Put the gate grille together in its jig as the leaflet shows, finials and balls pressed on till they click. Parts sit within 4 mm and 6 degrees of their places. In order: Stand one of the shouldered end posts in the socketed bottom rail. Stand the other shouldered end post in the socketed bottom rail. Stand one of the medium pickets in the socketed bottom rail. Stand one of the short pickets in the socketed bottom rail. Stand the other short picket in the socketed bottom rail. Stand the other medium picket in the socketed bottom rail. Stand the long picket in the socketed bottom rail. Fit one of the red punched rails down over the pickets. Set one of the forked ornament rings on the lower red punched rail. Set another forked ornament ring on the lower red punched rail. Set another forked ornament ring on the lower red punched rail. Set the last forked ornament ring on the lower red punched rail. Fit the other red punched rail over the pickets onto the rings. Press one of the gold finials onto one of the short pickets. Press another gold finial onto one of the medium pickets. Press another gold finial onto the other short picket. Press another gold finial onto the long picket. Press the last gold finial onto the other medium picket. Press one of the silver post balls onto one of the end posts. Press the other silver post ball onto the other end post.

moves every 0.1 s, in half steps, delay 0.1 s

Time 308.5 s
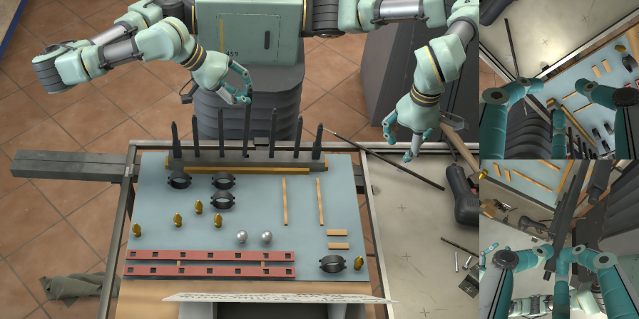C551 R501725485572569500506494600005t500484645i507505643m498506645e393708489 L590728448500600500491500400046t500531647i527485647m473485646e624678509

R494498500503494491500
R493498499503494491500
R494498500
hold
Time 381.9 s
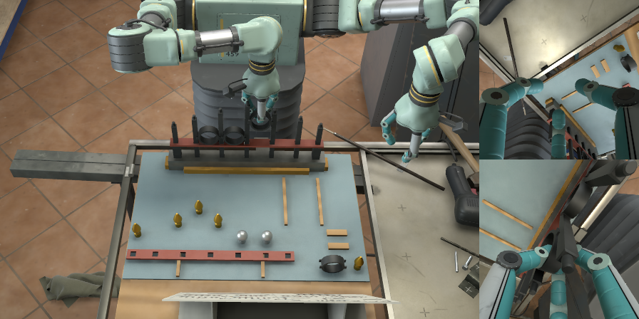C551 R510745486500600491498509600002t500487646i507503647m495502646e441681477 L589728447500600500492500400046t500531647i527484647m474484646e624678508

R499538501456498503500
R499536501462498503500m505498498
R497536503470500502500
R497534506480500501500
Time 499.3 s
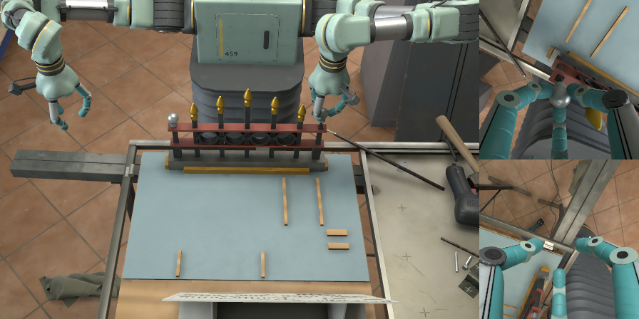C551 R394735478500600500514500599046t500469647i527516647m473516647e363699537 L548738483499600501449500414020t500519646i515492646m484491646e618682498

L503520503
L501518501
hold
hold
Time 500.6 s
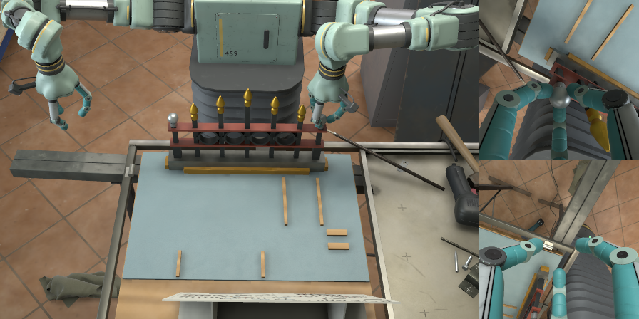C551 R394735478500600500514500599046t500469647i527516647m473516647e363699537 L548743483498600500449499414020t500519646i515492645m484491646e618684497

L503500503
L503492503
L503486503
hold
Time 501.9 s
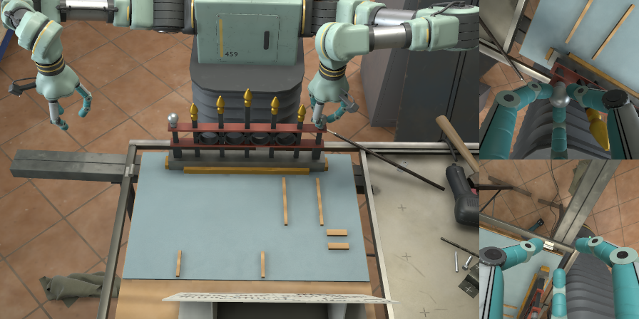C551 R394735478500600500514500599046t500469647i527516647m473516647e363699537 L548743483499600501449500414020t500519646i515492646m484491646e618684497

Lt500502500i502499500m498499500
Lt500503499i502498499m498498499
L501500501t500503499i503498499m497498499
Lt500506500i506496500m494496500
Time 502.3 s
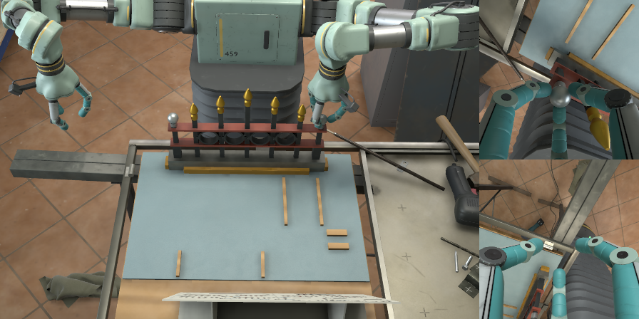C551 R394735478500600500514500599046t500469647i527516647m473516647e363699537 L548743483499600501449500414027t500523646i518490645m482489646e618684497

hold
Lt500503501i504497501
hold
hold
hold
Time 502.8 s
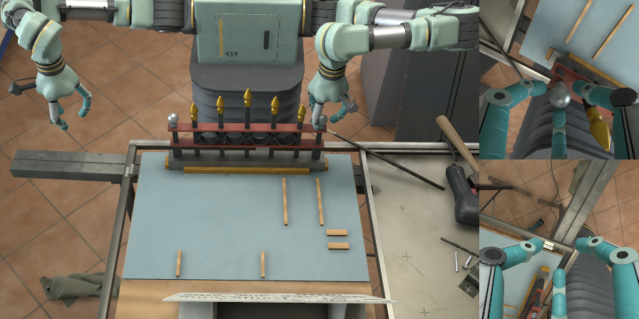C551 R394735478500600500514500599046t500469647i527516647m473516647e363699537 L548743483499600501449500414038t500527646i523486646m476486646e618684497

L503486503e500490506
L503474503e499480510
L507452498e499474516
L513434493e501470520
L525418479e506468528
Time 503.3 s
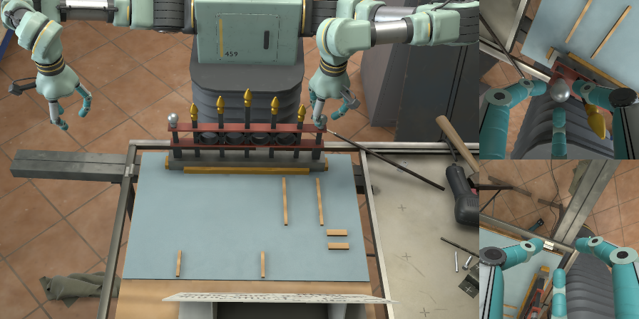C551 R394735478500600500514500599046t500469647i527516647m473516647e363699537 L549737483499600501449500414038t500527646i523486646m476486646e618681499

L539410468e508466535
L552410456e511468538
L559414449e508470535
L557424452
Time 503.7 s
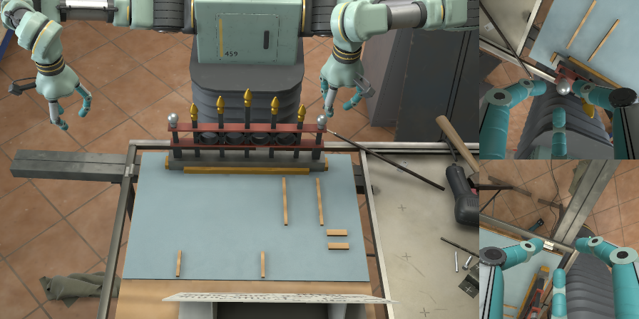C551 R394735478500600500514500599046t500469647i527516647m473516647e363699537 L556723476499600501449500414038t500527646i523486646m476486646e620676505

L548440460500500500500
L532460475
hold
hold
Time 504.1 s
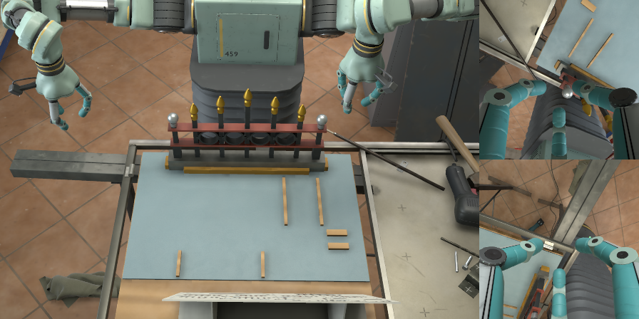C551 R395735478500600500514500599046t500469647i527516647m473516647e363699537 L562716471498600501449500414038t500527646i523486646m476486646e620673508

hold
hold
hold
hold
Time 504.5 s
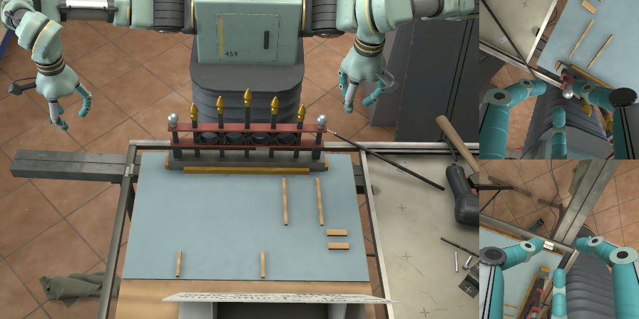C551 R394735478500600500514500599046t500469647i527516647m473516647e363699537 L562715471499600501449500414038t500527646i523486646m476486646e620673508

hold
hold
hold
hold
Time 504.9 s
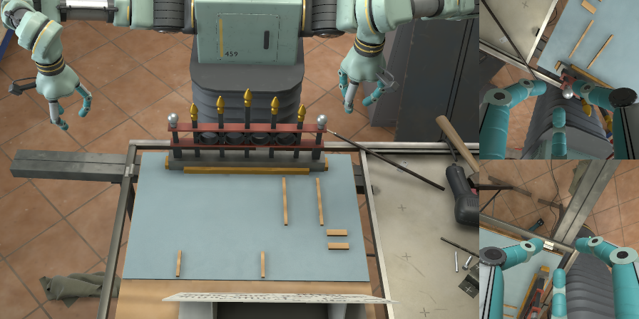C551 R394735478500600500514500599046t500469647i527516647m473516647e363699537 L562715471499600501449500414038t500527646i523486646m476486646e620673508

done
